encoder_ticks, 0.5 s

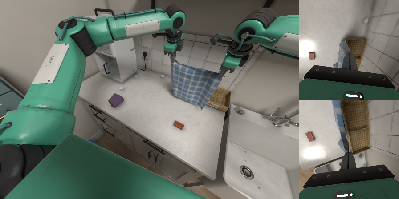R joints 113 31 -97 96 -89 87 -14, 651 -128 310, 33 -5 -94, 92 -20 33, 2. L joints 110 28 -95 84 93 -82 134, 711 119 312, 33 -6 -94, 92 -19 34, 2. Torso joints 699. Base. Head 22 46. Camera 131 30 576, 64 26 -72, 37 -93 0
3334,2403,947,3135,1037,3042,1888,2,3296,2372,967,3000,3103,1115,3572,2,699,0,0,2048,2298,2572

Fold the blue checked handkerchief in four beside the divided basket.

3336,2408,948,3110,1032,3042,1836,0,3306,2361,960,2995,3108,1121,3591,0,700,0,0,2048,2297,2572
